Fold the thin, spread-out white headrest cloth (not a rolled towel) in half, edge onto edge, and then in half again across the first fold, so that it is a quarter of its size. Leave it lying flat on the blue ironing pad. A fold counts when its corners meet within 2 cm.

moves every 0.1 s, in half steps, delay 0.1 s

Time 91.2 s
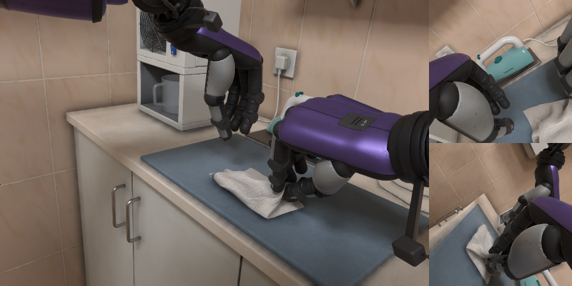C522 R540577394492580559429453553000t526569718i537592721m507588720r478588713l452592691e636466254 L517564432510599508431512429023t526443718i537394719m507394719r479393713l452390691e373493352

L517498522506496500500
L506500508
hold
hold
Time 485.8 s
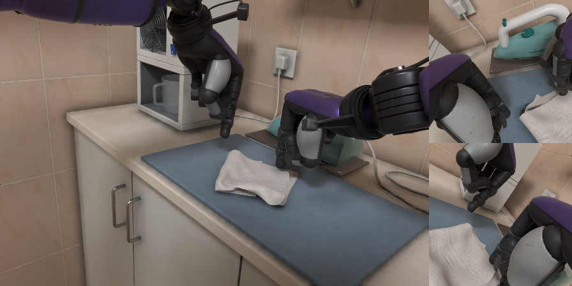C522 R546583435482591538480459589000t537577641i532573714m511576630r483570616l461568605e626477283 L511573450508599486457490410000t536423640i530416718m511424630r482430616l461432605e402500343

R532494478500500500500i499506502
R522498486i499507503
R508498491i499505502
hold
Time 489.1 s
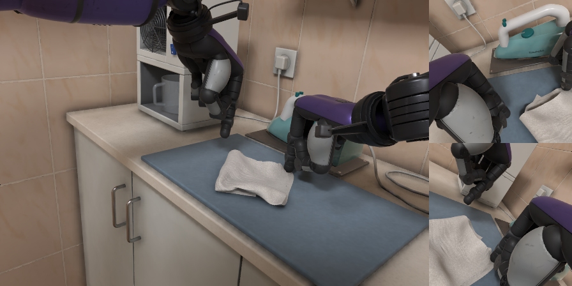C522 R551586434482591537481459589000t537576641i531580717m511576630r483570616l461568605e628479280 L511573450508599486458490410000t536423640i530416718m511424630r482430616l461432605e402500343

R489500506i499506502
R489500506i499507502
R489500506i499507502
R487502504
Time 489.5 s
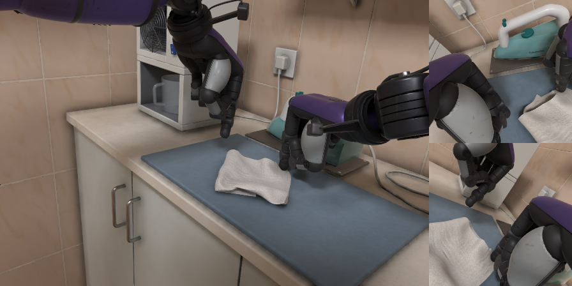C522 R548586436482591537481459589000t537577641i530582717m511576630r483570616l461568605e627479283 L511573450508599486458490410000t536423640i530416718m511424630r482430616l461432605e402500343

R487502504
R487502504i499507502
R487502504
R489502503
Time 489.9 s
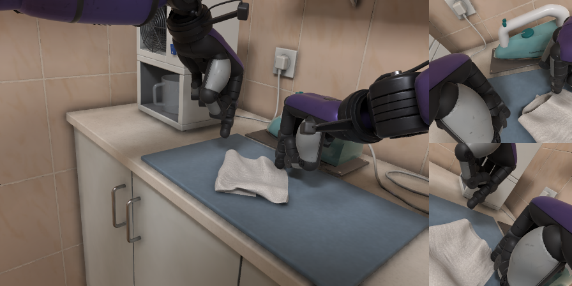C522 R546586437482591538481459589000t537577641i530583718m511576630r483570616l461568605e626479285 L511573450508599486458490410000t536423640i530416718m511424630r482430616l461432605e402500343

Ri498507502
hold
hold
hold
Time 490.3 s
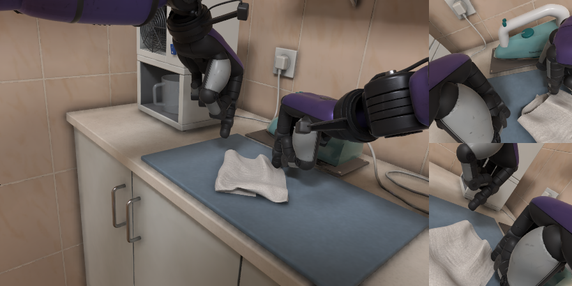C522 R545586438482591538481459589000t537577641i530584718m511576630r483570616l461568605e625479286 L511573450508599486458490410000t536423640i530416718m511424630r482430616l461432605e402500343

hold
R496502501
R492502503
R490502504
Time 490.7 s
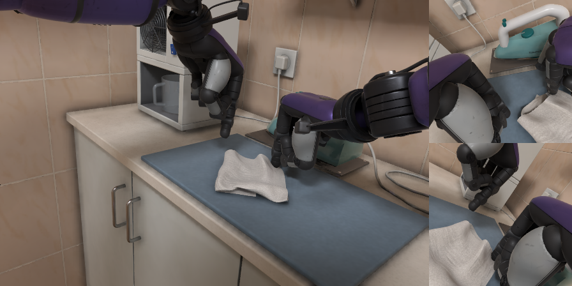C522 R544586438482591538481459589000t537577641i530585718m511576630r483570616l461568605e625479286 L511573450508599486458490410000t536423640i530416718m511424630r482430616l461432605e402500343

R487502504i499504501
R487504504
R487502504
R489502503i499504501
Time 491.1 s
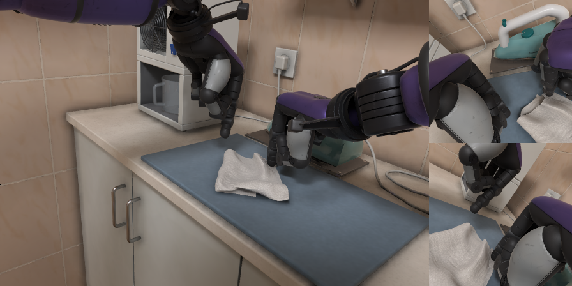C522 R542586439482591538481459589000t537577641i530585718m511576630r483570616l461568605e624479288 L511573450508599486458490410000t536423640i530416718m511424630r482430616l461432605e402500343

R490502504
R489502506i499504501
R487502504
R490502502
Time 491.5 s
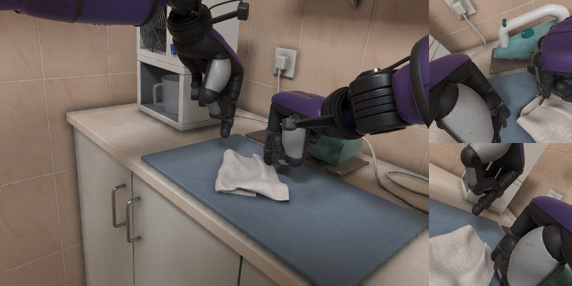C522 R540586441482591538481459589000t537577641i530583718m511576630r483570616l461568605e622479290 L511573450508599486458490410000t536423640i530416718m511424630r482430616l461432605e402500343

hold
hold
Ri499506502
hold
R501502496
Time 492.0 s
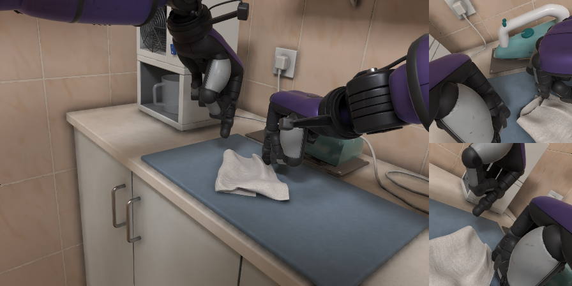C522 R539586441482591538481459589000t537577641i530583718m511576630r483570616l461568605e622479290 L511573450508599486458490410000t536423640i530416718m511424630r482430616l461432605e402500343

R510502493
R517502491
R518500490i499500500
R518500490i500498499
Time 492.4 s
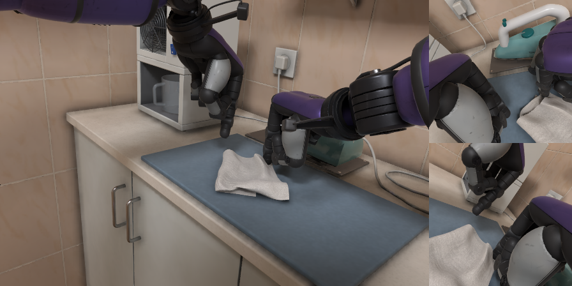C522 R541586440482591538481459589000t537577641i529589720m511576630r483570616l461568605e623480289 L511573450508599486458490410000t536423640i530416718m511424630r482430616l461432605e402500343

R518502490i500496499
R517502488i501495498
R517502488i501495498
R518502487i501495498
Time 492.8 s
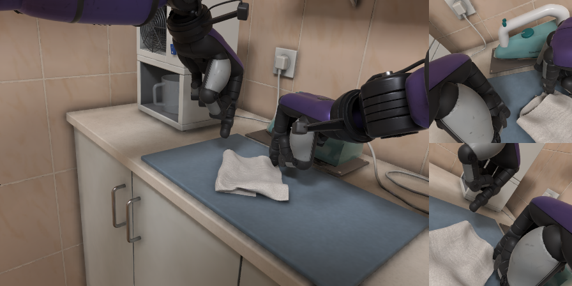C522 R544586438482591538481459589000t537577641i529588719m511576630r483570616l461568605e625480286 L511573450508599486458490410000t536423640i530416718m511424630r482430616l461432605e402500343

R517504488i500495499
R517504488
R517504488i501495499
R514504491
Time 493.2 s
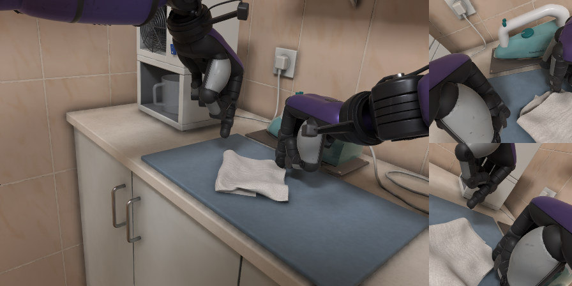C522 R547586436482591538481458589000t537577641i530585718m511576630r483570616l461568605e627481283 L511573450508599486458490410000t536423640i530416718m511424630r482430616l461432605e402500343

hold
hold
hold
Ri500499500
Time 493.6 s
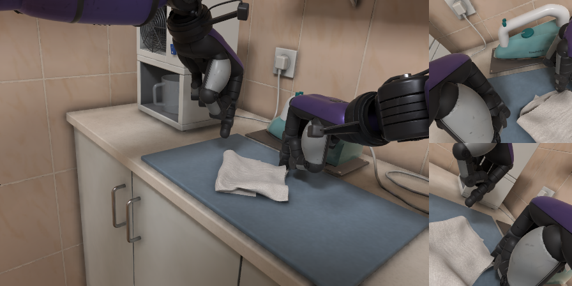C522 R549586436481591538481459589000t537577641i531582717m511576630r483570616l461568605e628481282 L511573450508599486458490410000t536423640i530416718m511424630r482430616l461432605e402500343

R499504496
R494504497
R490502499i500499500
R487502499
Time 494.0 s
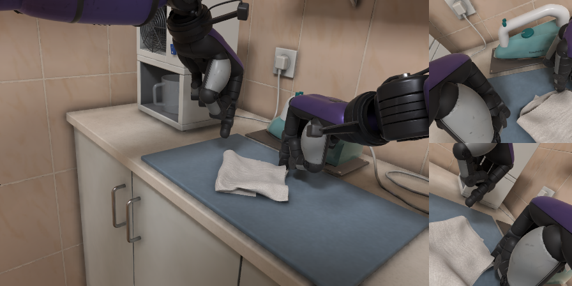C522 R549586436482591538481459589000t537577641i530583718m511576630r483570616l461568605e628480282 L511573450508599486458490410000t536423640i530416718m511424630r482430616l461432605e402500343

R487502499i499500500
R487502499
R487502499i499502500
R487500499
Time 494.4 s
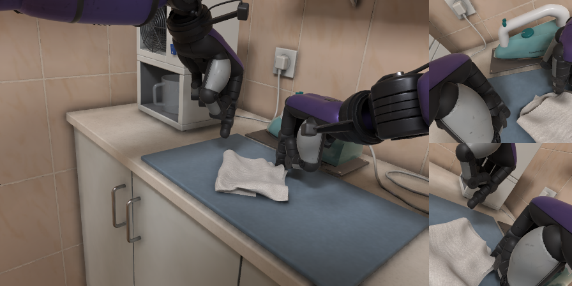C522 R546586436482591538481459589000t537577641i530582717m511576630r483570616l461568605e627480284 L511573450508599486458490410000t536423640i530416718m511424630r482430616l461432605e402500343

R487502499i499502501
R487502499
Ri499504501
Ri499503501
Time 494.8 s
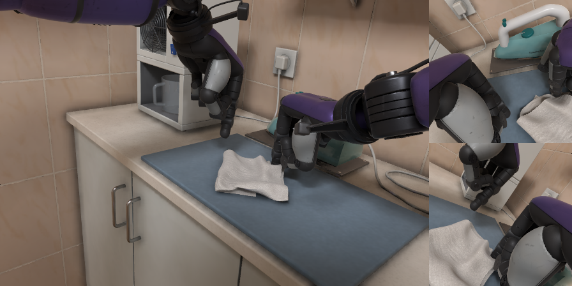C522 R544586436482591538481459589000t537577641i530582717m511576630r483570616l461568605e626480285 L511573450508599486458490410000t536423640i530416718m511424630r482430616l461432605e402500343

Ri499503501
hold
hold
R506502500
R510502501
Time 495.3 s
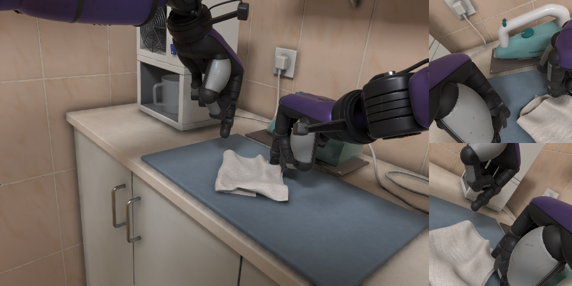C522 R544586436482591538481459589000t537577641i530584718m511576630r483570616l461568605e626480285 L511573450508599486458490410000t536423640i530416718m511424630r482430616l461432605e402500343

R514500503
R516502501
R517502500
R517502500500500500500
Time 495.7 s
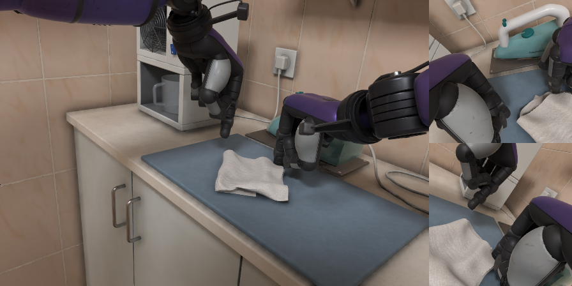C522 R546586437482591538481459589000t537577641i530585718m511576630r483570616l461568605e626480284 L511573450508599486458490410000t536423640i530416718m511424630r482430616l461432605e402500343

R516502501i500500499
R516502501i500499499
R518502501i500496498
R517502500i501492498
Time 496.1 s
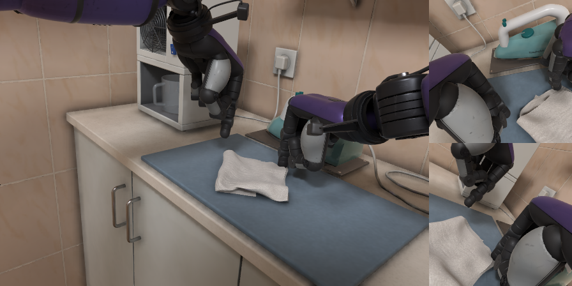C522 R549586437481591538481459589000t537577641i530585718m511576630r483570616l461568605e627480284 L511573450508599486458490410000t536423640i530416718m511424630r482430616l461432605e402500343

R511502500i502487496
hold
Ri501495497
Ri500498498
